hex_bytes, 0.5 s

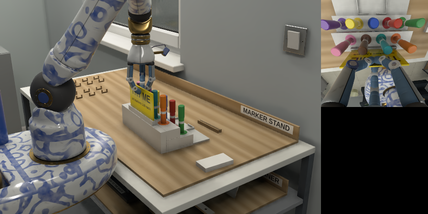R -67 433 1253, 0 100 -7, -2 -7 -100, 0, tips 0 -7 146, 6 2 146, -10 6 146. Base. Camera 612, -1 37 93, 100 2 0

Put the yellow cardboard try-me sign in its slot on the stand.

80C80C8188197F57FCF7180074685A8EF88389470689888C800800800
